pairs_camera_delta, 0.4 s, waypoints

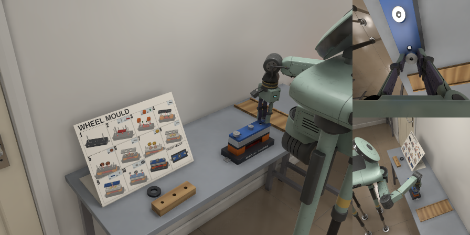R 383 -2 1458, 0 86 51, -40 -46 79, 28. Base. Camera 865, 0 -86 -50

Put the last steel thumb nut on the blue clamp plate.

position x=-1 y=+1 z=+0 rotation rx=-0.1 ry=+49.0 rz=+28.6 grip=-5 | base forward=+0 left=+0 turn_left=+0.0
